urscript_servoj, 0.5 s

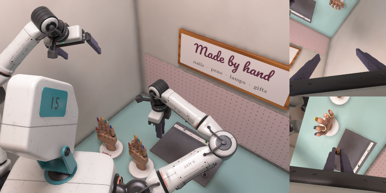R joints 120 62 -98 112 -70 102 -19, 388 -293 1032, 0 -1 -100, 94 -33 0, 16. L joints 151 2 -101 47 -60 97 -128, 496 15 1379, 56 -9 -82, -5 99 -15, 128. Torso joints 319. Base. Camera -338 -342 1930, 73 11 -68, 9 -99 -6
servoj([2.0934, 1.0896, -1.7094, 1.9624, -1.2231, 1.7858, -0.3383]) # right
rq_move(224) # right
servoj([2.6312, 0.0344, -1.7645, 0.8145, -1.0487, 1.6946, -2.2289]) # left
rq_move(0) # left
set_torso([0.319])
set_base([0.000, 0.000, 0.0000])

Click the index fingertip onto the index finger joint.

servoj([2.2217, 0.7874, -1.6729, 1.8824, -1.0199, 1.7727, 0.1895]) # right
rq_move(255) # right
servoj([2.6310, 0.0337, -1.7643, 0.8153, -1.0486, 1.6938, -2.2280]) # left
set_base([0.000, 0.000, -0.0001])
